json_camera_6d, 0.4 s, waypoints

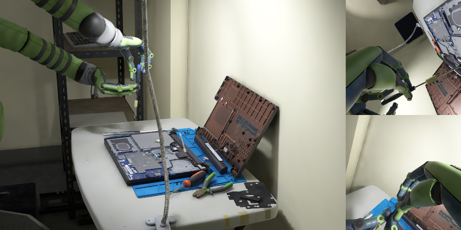R -116 -138 1522, 21 80 57, 74 -51 44, 29, tips 14 19 147, 23 63 144, 6 64 143. L -126 -92 1544, 98 6 -17, 18 -31 93, 5, tips 16 -30 146, 24 -50 144, 7 -51 144. Camera 597, 0 -95 -31
{"right": {"position": [-0.116, -0.138, 1.522], "rotation": [-0.638, -0.327, 0.697, 0.741, -0.508, 0.440], "gripper": 0.029, "thumb": [0.014, 0.019, 0.147], "index": [0.023, 0.063, 0.144], "middle": [0.006, 0.064, 0.143]}, "left": {"position": [-0.126, -0.092, 1.544], "rotation": [-0.005, 0.948, 0.320, 0.182, -0.313, 0.932], "gripper": 0.005, "thumb": [0.016, -0.030, 0.146], "index": [0.024, -0.050, 0.144], "middle": [0.007, -0.051, 0.144]}}

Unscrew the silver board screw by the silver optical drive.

{"right": {"position": [-0.114, -0.133, 1.517], "rotation": [-0.627, -0.430, 0.650, 0.768, -0.485, 0.420], "gripper": 0.030, "thumb": [0.015, 0.019, 0.147], "index": [0.023, 0.063, 0.144], "middle": [0.006, 0.064, 0.143]}, "left": {"position": [-0.126, -0.092, 1.544], "rotation": [-0.005, 0.948, 0.320, 0.182, -0.314, 0.932], "gripper": 0.000, "thumb": [0.018, -0.042, 0.146], "index": [0.022, -0.043, 0.141], "middle": [0.006, -0.048, 0.142]}}
